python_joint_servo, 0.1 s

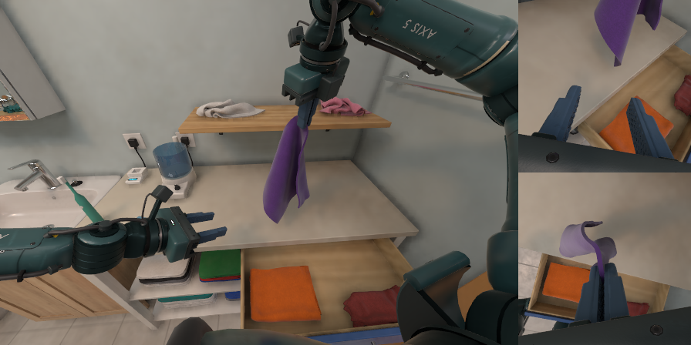R joints 126 51 -91 106 -81 105 39, 442 -248 1286, 33 -14 -93, 23 -95 22, 3. L joints 107 40 -127 127 3 -15 -90, 407 -13 1065, 33 -81 -48, -92 -38 0, 50. Torso joints 473. Base. Head -19 36. Camera 113 -29 1417, 77 -26 -58, -32 -95 0
right.servo_j([2.206, 0.885, -1.584, 1.856, -1.406, 1.836, 0.675])
right.gripper.move(0.003)
left.servo_j([1.866, 0.698, -2.209, 2.218, 0.045, -0.254, -1.564])
left.gripper.move(0.050)
torso.move(0.473)
base.move(0.000, 0.000, 0.000)
head.move(-0.329, 0.620)

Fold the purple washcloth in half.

right.servo_j([2.224, 0.875, -1.614, 1.855, -1.400, 1.833, 0.774])
right.gripper.move(0.002)
left.servo_j([1.836, 0.672, -2.171, 2.245, 0.105, -0.369, -1.584])
